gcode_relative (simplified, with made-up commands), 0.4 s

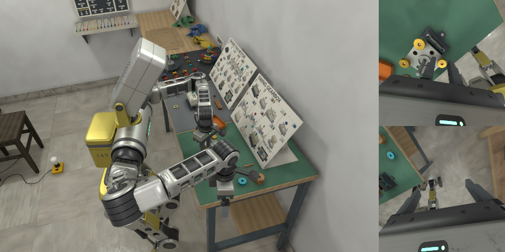R 380 -309 292, 0 0 -100, 0 -100 0, 110. L 341 66 129, 0 0 -100, -71 -70 0, 30. Base. Camera 309 -805 1055, -3 74 -67, 100 0 -5

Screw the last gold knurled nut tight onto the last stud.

T2 G91 G1 X0.0 Y0.0 Z0.0 A0.1 B-0.1 C48.2 S29.7
